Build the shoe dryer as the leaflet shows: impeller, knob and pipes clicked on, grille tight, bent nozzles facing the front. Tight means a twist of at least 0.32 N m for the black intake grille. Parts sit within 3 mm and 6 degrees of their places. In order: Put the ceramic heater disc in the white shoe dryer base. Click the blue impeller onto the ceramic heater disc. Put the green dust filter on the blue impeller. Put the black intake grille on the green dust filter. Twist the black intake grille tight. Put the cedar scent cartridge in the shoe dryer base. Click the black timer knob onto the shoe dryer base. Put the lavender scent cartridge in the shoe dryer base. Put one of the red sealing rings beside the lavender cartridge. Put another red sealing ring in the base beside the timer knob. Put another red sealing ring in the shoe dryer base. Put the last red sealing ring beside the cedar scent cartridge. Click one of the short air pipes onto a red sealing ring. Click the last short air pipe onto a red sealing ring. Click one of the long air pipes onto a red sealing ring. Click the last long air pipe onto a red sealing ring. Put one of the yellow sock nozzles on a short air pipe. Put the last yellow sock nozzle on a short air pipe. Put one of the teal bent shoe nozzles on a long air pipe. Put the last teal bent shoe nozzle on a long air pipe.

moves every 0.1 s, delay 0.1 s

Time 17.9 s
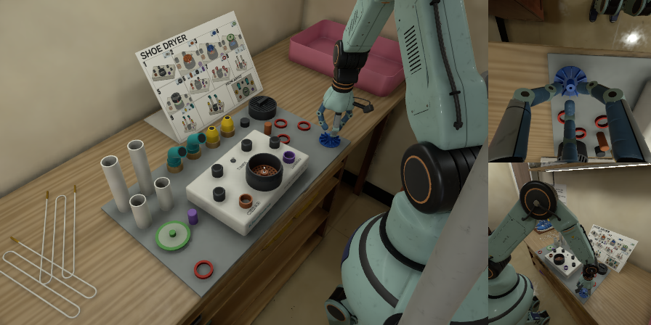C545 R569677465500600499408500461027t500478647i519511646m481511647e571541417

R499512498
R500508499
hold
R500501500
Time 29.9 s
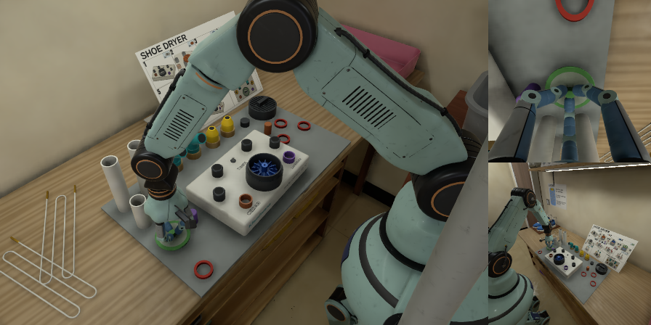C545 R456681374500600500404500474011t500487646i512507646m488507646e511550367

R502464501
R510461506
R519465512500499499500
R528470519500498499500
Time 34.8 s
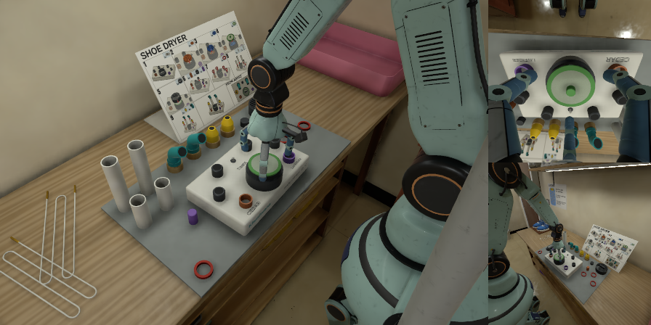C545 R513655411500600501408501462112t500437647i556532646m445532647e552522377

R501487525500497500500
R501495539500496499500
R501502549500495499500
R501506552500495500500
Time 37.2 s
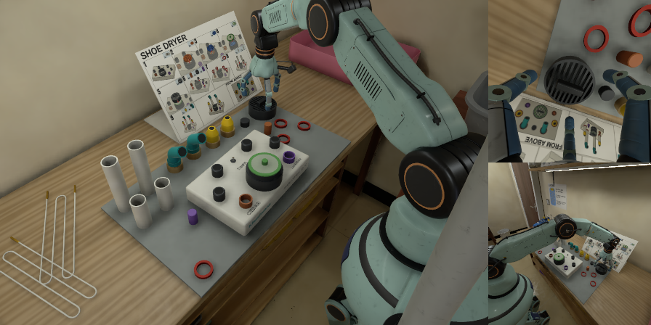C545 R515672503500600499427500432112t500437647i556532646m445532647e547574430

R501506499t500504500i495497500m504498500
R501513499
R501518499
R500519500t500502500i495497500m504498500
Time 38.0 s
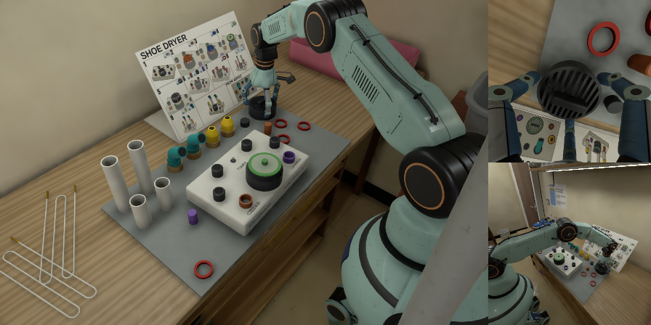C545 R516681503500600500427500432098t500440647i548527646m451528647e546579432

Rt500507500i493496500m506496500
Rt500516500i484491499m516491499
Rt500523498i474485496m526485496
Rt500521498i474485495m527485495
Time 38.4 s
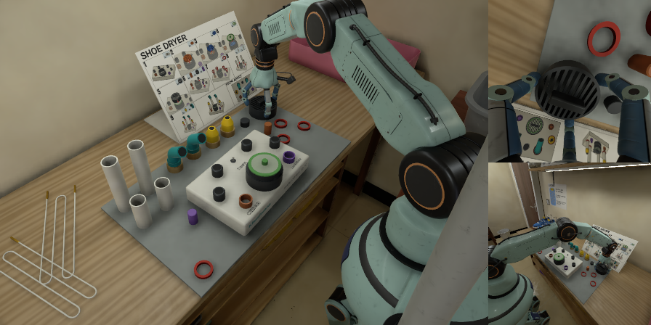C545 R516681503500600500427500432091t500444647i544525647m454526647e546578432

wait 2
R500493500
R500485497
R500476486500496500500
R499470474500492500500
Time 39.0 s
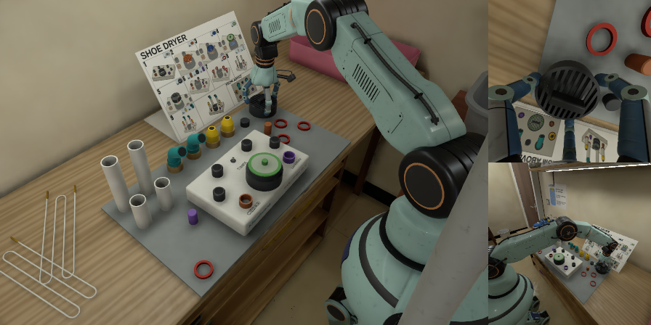C545 R516678503500600500427500432090t500444647i544525647m454526647e546576431

R499470464500488500500
R499473458499486500500
R499477454499485499500
R499480452499485499500
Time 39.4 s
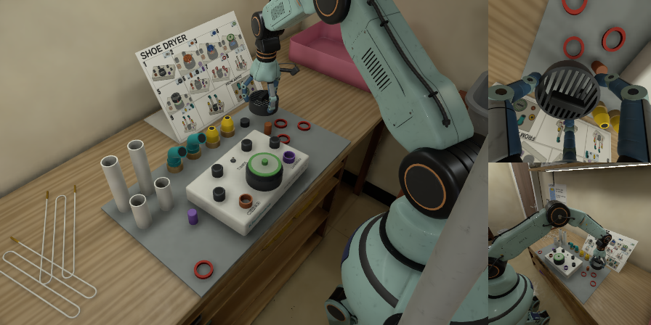C545 R515665488500600501439500421090t500444647i544525647m454526647e547556421

R499481450499484500500
R499482450499484500500i474486494
R499484450499484499500
R498485451499484499500
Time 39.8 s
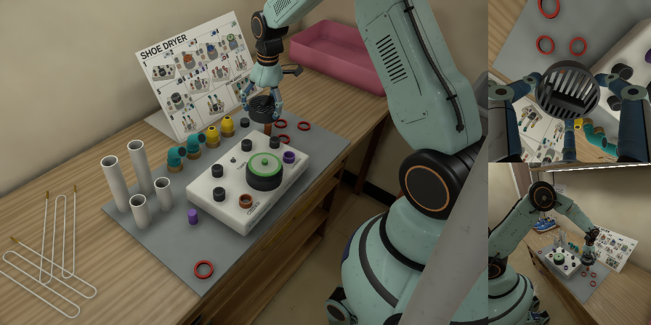C545 R515657467500600501459501409090t500444647i544525647m454526647e548540407

R498486451499483500500
R498486450499483500500
R499487450499484500500
R499489450499484500500
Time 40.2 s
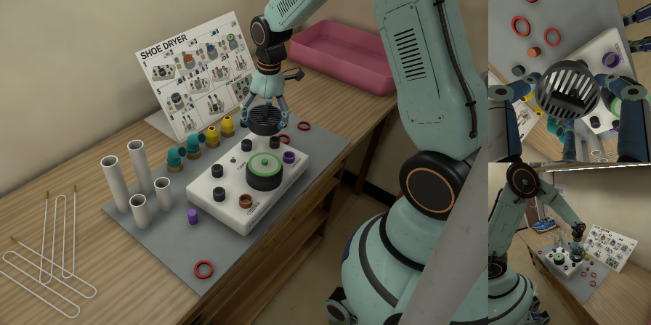C545 R514651445500600501483501401090t500444647i544525646m454526647e551529392

R498492449499483500500
R498495450499484499500
R499500454499485500500
R499506461499487500500
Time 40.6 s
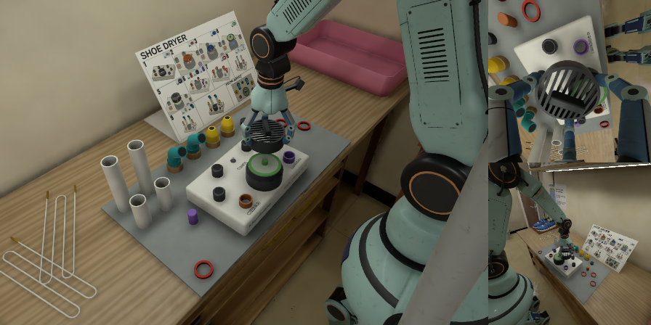C545 R514647423501600501508501400090t500444647i544525646m454526647e555521378

R499510475499492500500
R499510488499496500500
R499508496
R499504500
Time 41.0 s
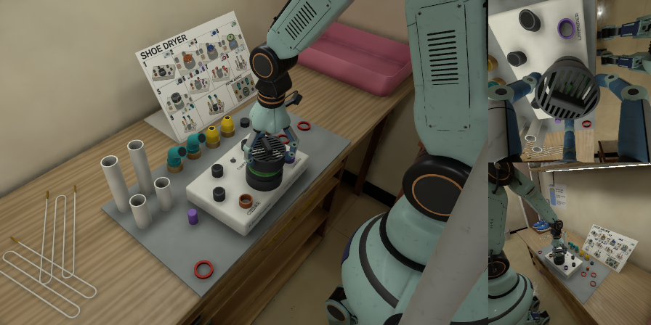C545 R514651411501600500521500402090t500444647i544525646m454526647e555520375

R500501500
R500500500
R500500500
hold
hold
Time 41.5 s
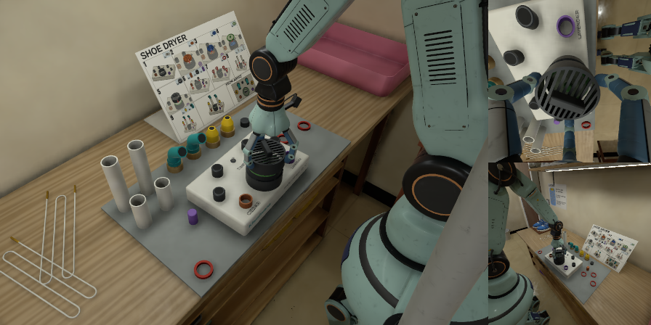C545 R514652411500600500522500402090t500444647i544525646m454526647e555521375

R499501500
R499503500
R499507500
R500510500
R500509500
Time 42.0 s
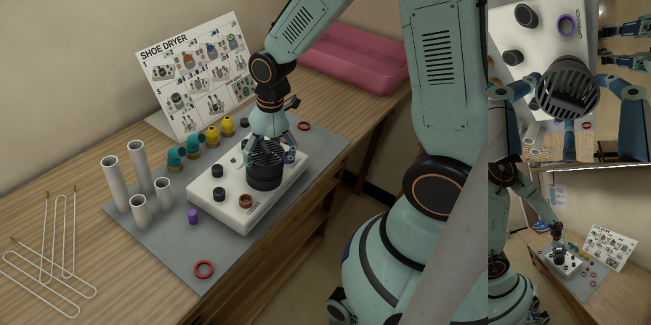C545 R513653411500600500522500402090t500444647i544525646m454526647e553521376

R500505500500504501500
R500502500500523501500
R499501500500543500500
R498501500500553500500
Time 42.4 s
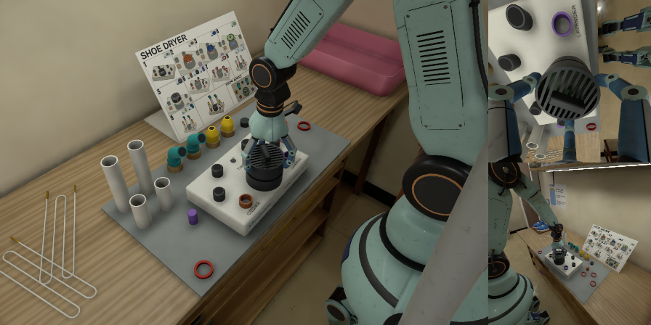C545 R513656411500600500507500400090t500444647i544525646m454526647e552522377

R499501500500555500500
R499501500499556500500
R499501501499555501500
R499501501500554500500
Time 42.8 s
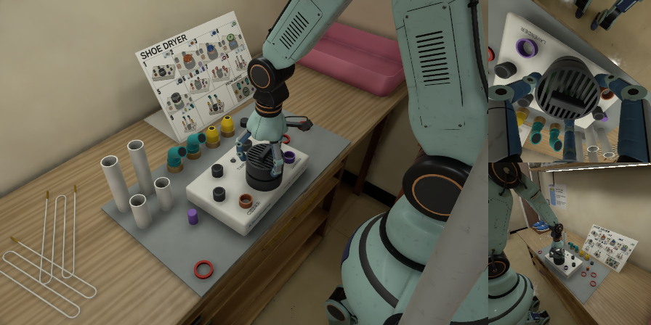C545 R513656411500600500432500427090t500444647i544525646m454526647e552523378

R499501501500555500500
R499501501500555500500i474487494
R500501502500555501500
R500501502500555501500
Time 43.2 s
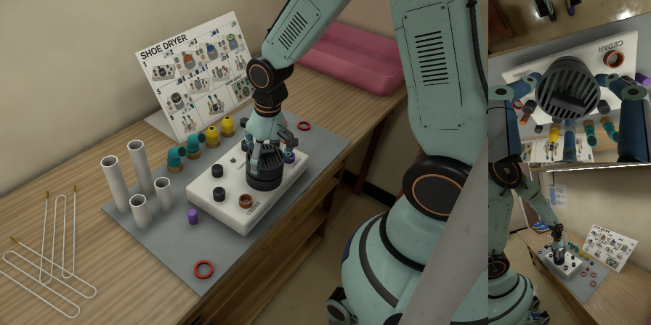C545 R512656411500600500400500500090t500444647i544525646m454527647e551523378

R500501502500555500500
R501501502500554500500
R501501502500555501500
R501501501500555501500
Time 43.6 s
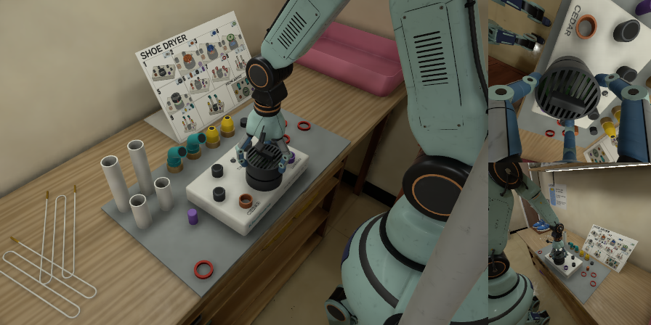C545 R512656412501600500432500573090t500444647i544525646m454527647e551523378

R501501501500555500500
R502501501500555500500
R502501501500555500500
R502501500500554500500
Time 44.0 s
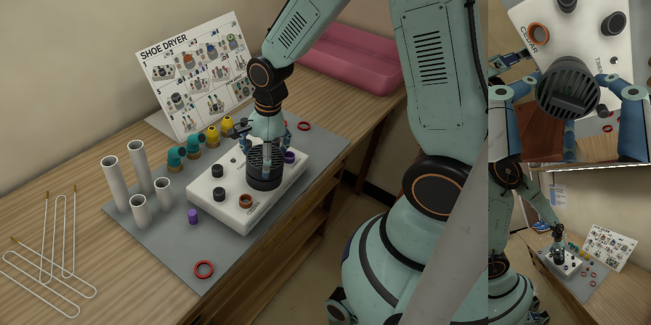C545 R513656412500600500509500600090t500444647i544525646m454527647e551523378

R502501500500554500500
R502501500500554500500
R502501499500554500500
R502501499500554500500
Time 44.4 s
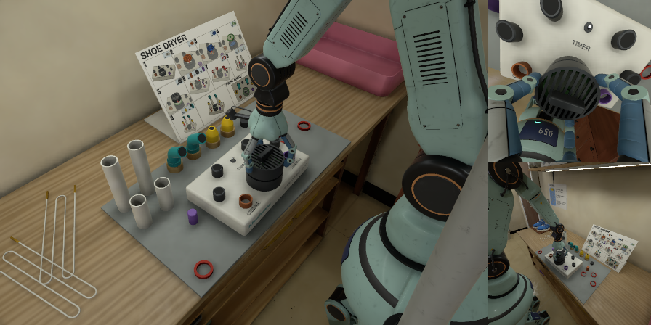C545 R513656412500600499580500560090t500444647i544525646m454526647e551523378

R501501499500555500500
R501501498500554500500
R501501498500550500500
R500501499500532500500
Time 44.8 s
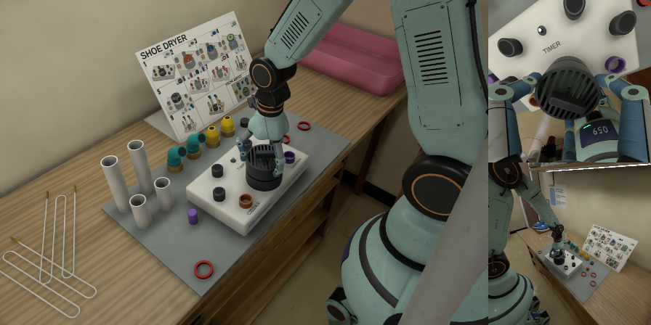C545 R514657411500600500599500483090t500444647i544525646m454526647e552523378

R500501499500511500500
hold
hold
Rt500515499i480491497m520489497
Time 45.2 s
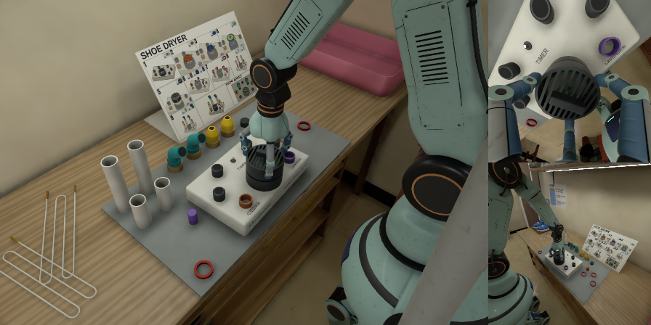C545 R514657411500600500589500455092t500444647i545526646m453527647e552523378

Rt500505500i493497500m507496500
Rt500499500i501500500m499500500
Rt500497500i503501500m497502500
R500501500t500495500i504502500m496502500
Rt500494500i508505500m494504500
Rt500496500m496503500
Rt500500499i504503500
Rt500502500
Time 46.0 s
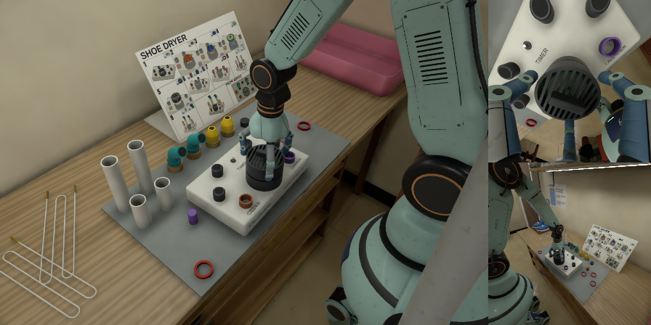C545 R514657411500600500590500455106t500437647i552530647m448530647e552523378

hold
R500500500500496500500
R500500500500477500500
R500500500500457500500
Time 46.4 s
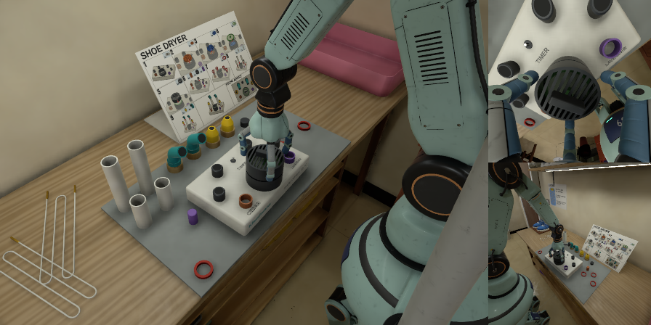C545 R514657411500600500592500462106t500439647i553531646m447531647e552523378

R500500500500448500500
R499500500501447500500
R499500500501447500500
R500500500500446500500
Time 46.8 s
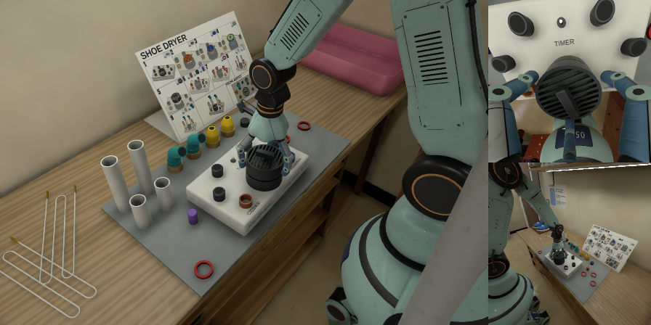C545 R513657411500600500593500537106t500439647i553531646m448531647e551523378

R500500500500446500500
R500500500500447500500
R499500500500448500500
R499500500500447500500
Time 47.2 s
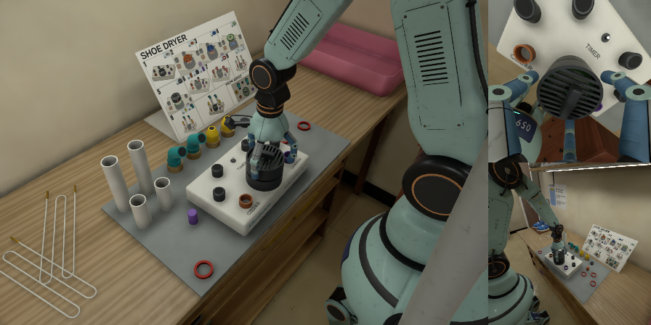C545 R513657411500600500537500593106t500439647i553531646m448531647e551523378

R500500500500446500500
R500500500500447500500
R499500500500447500500
R499500500500447500500
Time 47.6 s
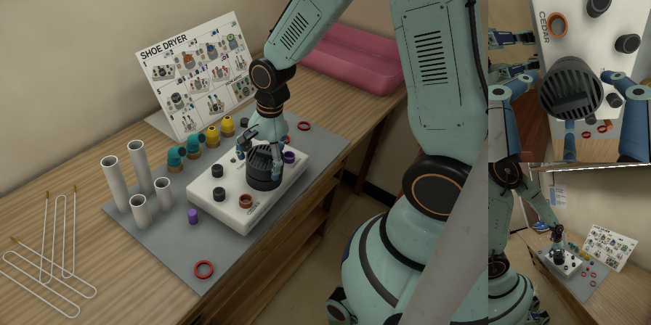C545 R513657411500600500458500591106t500439647i553531646m448531647e551523378

R500500501501446500500
R500500501501446500500
R500500500500446500500
R500500500500447500500
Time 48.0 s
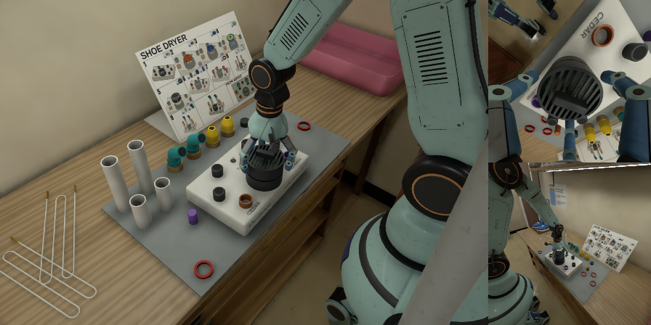C545 R513657411500600500405500531106t500439647i553531646m448531647e551523378

R500500500500448500500
R500500500500446499500
R500500500501446500500
R499500500501447500500
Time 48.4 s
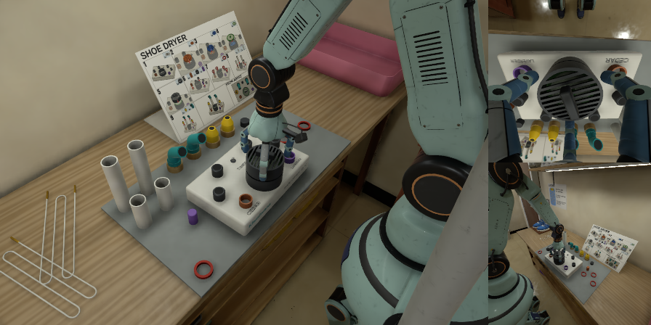C545 R513657411500600500412500453106t500439647i553531646m448531647e551523378

R500500500500447500500
R500500500500450500500
R500500500500470500500
R500500500500490500500
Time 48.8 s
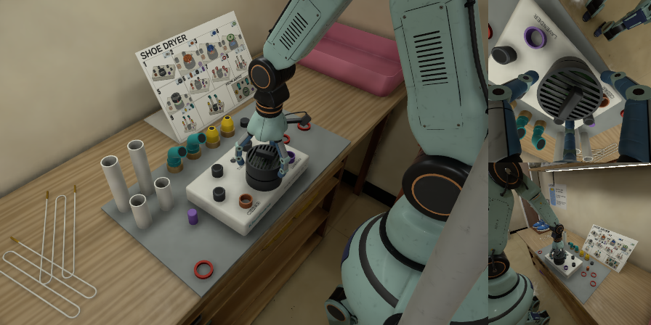C545 R513657411500600500467500406106t500439647i553531646m448531647e551523378

hold
R500500500
Rt500506500i495497500m505497500
Rt500512500i489494500m510494500
Ri490494500
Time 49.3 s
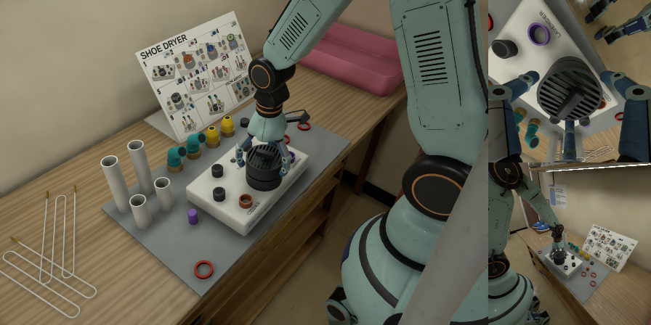C545 R513657411500600500470500404101t500442647i551529646m449530647e551523378

Rt500499500i497498500m502498500
Rt500507500i488493500m511493500
Rt500516498i478487497m521487497
R500500500500503500500t500520498i474485496m526485496
R500500500500522500500
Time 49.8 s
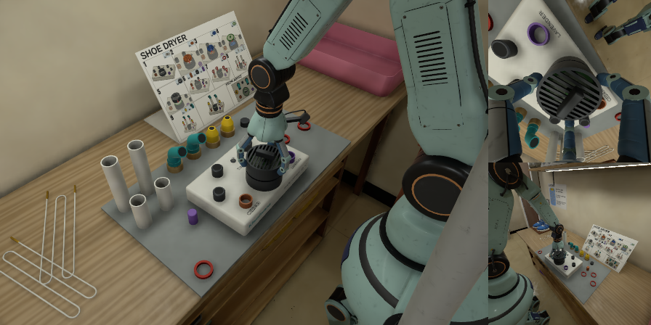C545 R513657411500600500470500405091t500446647i546527647m454527647e551523378

R500500500500543500500
R500500500500552500500
R500500500500554500500
R500500500500553500500
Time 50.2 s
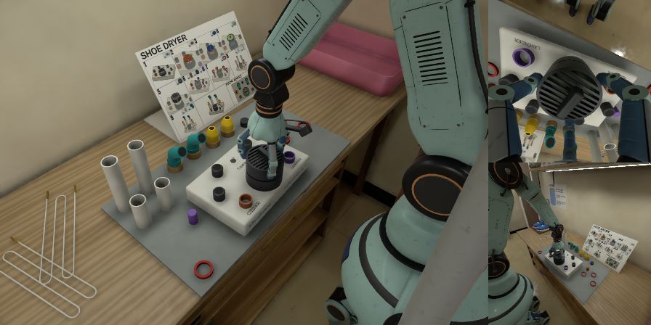C545 R513657411500600500420500441091t500446647i546526647m454527647e551523378

R500500500500554500500
R500500500499553500500
R501500500499554500500
R501500500500554500500
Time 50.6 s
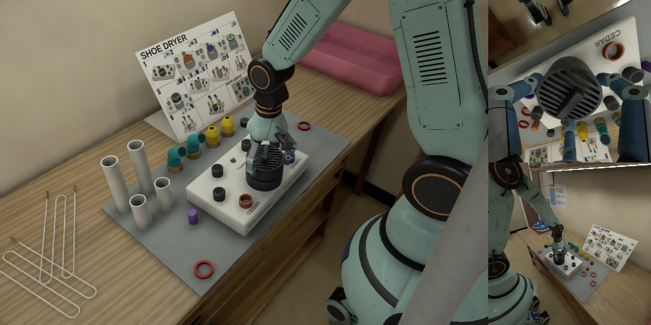C545 R513657411500600500402500518091t500446647i546527647m454527647e551523378

R500500500500553500500
R500500500500553500500
R500500500500553500500
R500500500500553501500
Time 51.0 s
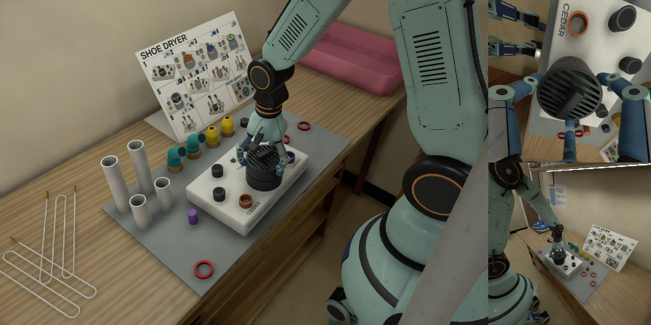C545 R513657411500600500445500583091t500446647i546526647m454527647e551523378

R500500500500554501500
R500500500500554500500m523485496
R500500500500554500500
R500500500500553500500
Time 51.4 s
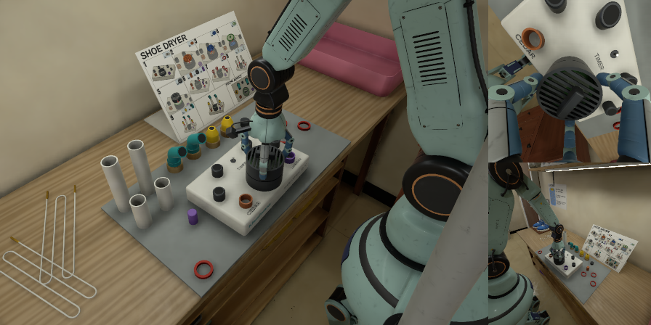C545 R513657411500600500523500597091t500446647i546527647m454527647e551523378

R500500500500553501500
R500500500500553501500
R500500500500554500500
R500500500500554500500
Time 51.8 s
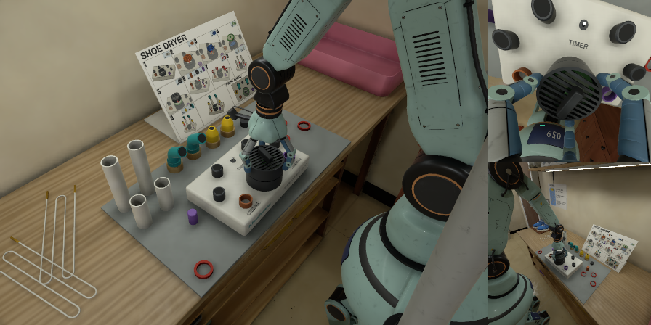C545 R513657411500600500586500551091t500446647i546527647m454526647e551523379

R500500500500554500500
R500500500500553500500i476484496
R500500500500550500500
R500500500500531500500
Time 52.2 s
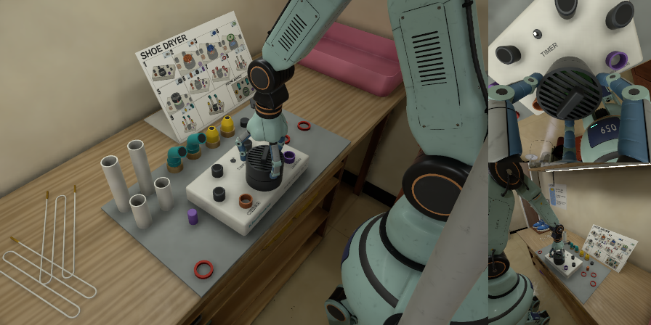C545 R513658411500600500596500473091t500446647i546526647m454526647e551523379

hold
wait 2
Rt500510500i487492499m512492499
Rt500499500i500500501m501500500
Rt500498500i502501500m498501500
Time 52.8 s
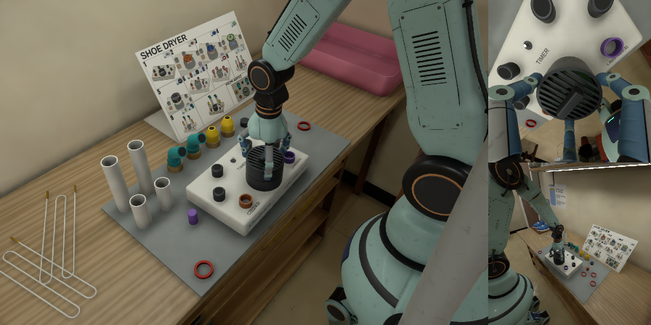C545 R513658411500600500590500456093t500445647i547527647m453527647e551523379

Rt500496500i504502500m497502500
Rt500494500i506503500m494503500
Ri505503500m494503500
Rt500497500m496502500
R500500500500501500500
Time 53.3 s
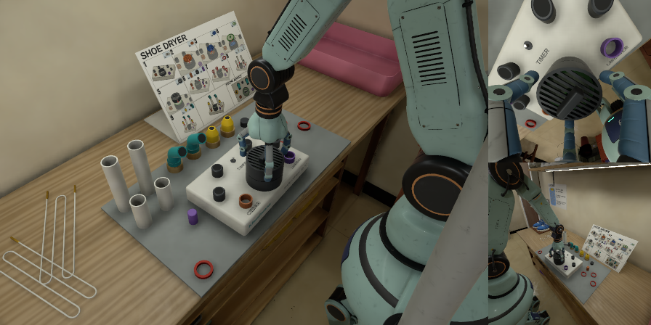C545 R513658411500600500590500456105t500439647i553530647m447530647e551523379

R500500500500489500500
R500500500500466500500
R500500500500451500500
R500500500500447501500
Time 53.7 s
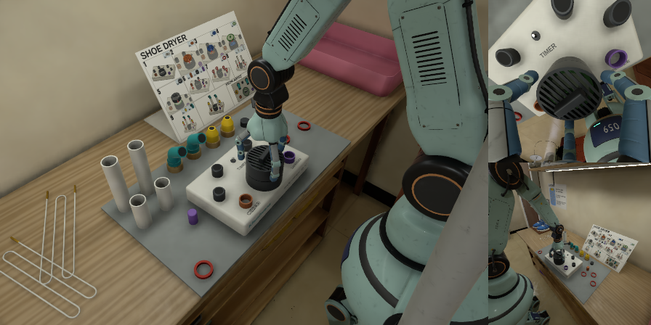C545 R513658411500600500599500488106t500439647i553530647m447530647e551523379

R500500500500448501500
R500500500500447500500
R500500500500447500500
R500500500500447500500
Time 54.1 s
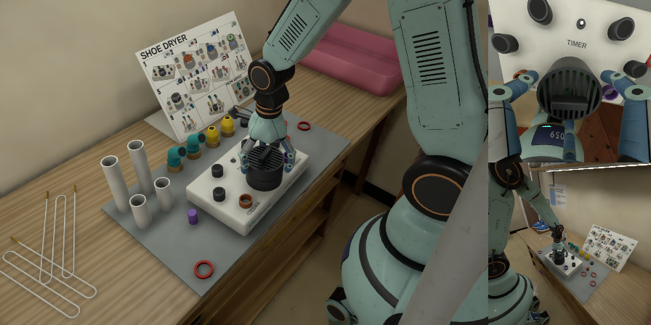C545 R513658411500600500578500563106t500439647i553530647m447530647e551523379

R500500500501446500500
R500500500501446500500
R500500500500447500500
R500500500500447500500
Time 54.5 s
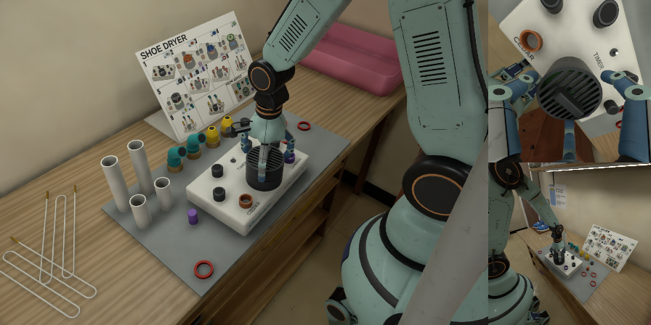C545 R513658411500600500507500600106t500439647i553531647m447530647e551523379

R500500500500446500500
R500500500500447500500
R500500500500447499500
R500500500500447499500
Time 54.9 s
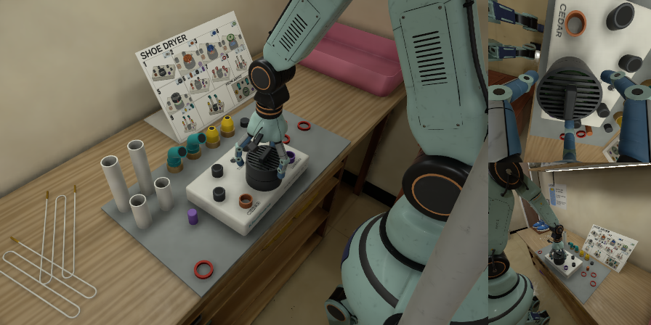C545 R513658411500600500433500574106t500439647i553531647m447530647e551523379

R500500500500446500500
R500500500500447500500
R500500500500447500500
R500500500500446500500
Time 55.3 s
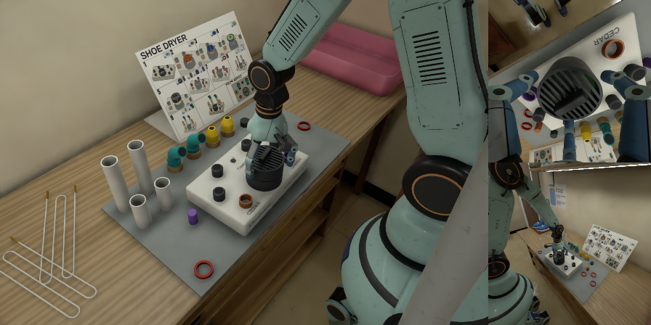C545 R513658411500600500400500501106t500439647i553531647m447530647e551523379

R500500500500447500500
R500500500500447500500
R500500500501446500500
R500500500501447500500
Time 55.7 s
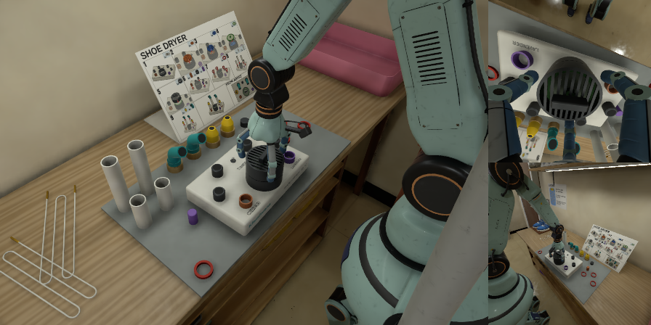C545 R513658411500600500430500429106t500439647i553531647m447530647e551523379

R500500500500459500500
R500500500500480500500
hold
hold
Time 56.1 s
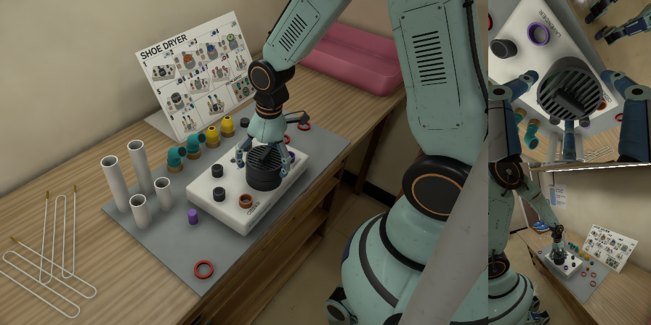C545 R513658411500600500471500404106t500439647i553531647m447530647e551523379

Rt500509500i496498500m504498500
Rt500513500i491495500m509495500
Rm510495500
Rt500498500i501500500m500501500
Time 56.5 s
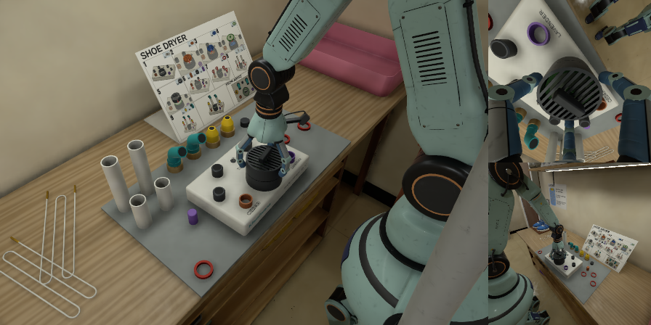C545 R513658411500600500471500404094t500446647i548528647m451528647e551523379

Rt500503500i493496500m508496500
Rt500512499i482490498m518489498
R500500500500503500500t500520498i474485496m526485496
R500500500500521500500
R500500500500541500500i476487496
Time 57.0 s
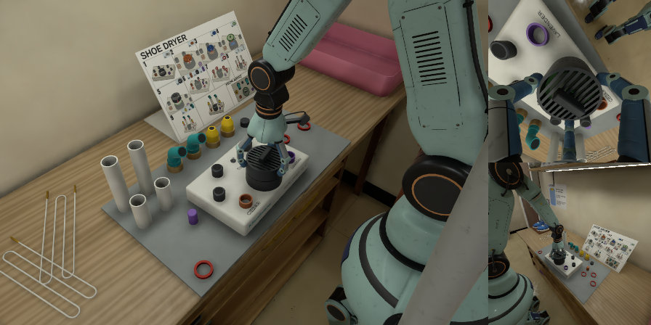C545 R513658411500600500465500406091t500447647i547526647m453527647e551523379

R500500500499550500500
R500500500499551500500m523485496
R500500500500552500500
R500500500500552500500
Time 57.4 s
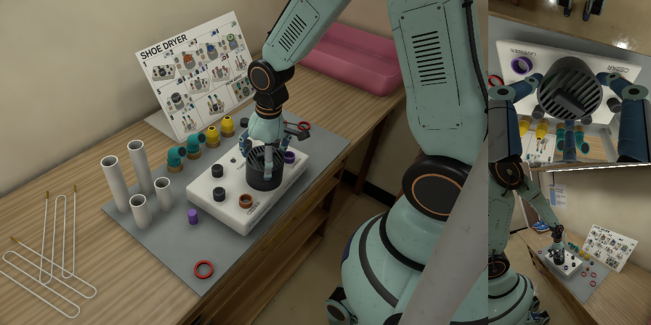C545 R513658411500600500411500454091t500447647i547526647m454527647e551523379

R500500500500552501500
R500500500500552501500
R500500500499552500500
R500500500499551500500
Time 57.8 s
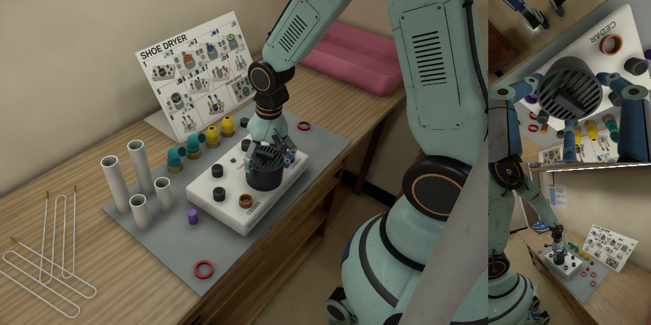C545 R513658411500600500405500531091t500447647i547526647m453526647e551523379

R500500500500551501500
R500500500500548501500
R500500500500530500500
R500500500500511500500i474489496m521483496
